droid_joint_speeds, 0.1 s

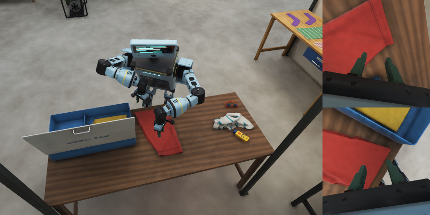R joints 143 14 -105 118 -74 78 -62, 366 -31 187, 6 -10 -99, -34 -94 8, 49. L joints 129 33 -101 83 -85 87 -48, 595 211 185, 7 7 -100, 99 -12 6, 45. Torso joints 398. Base. Camera 1459 440 1488, -64 -17 -75, -29 96 3

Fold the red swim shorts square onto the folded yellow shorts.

[0.00, 0.01, 0.05, -0.14, 0.12, -0.02, 0.28, 0.56, 0.07, 0.13, 0.02, 0.26, 0.03, 0.05, 0.51, 0.56, -0.001, 0.000, 0.000, 0.00]
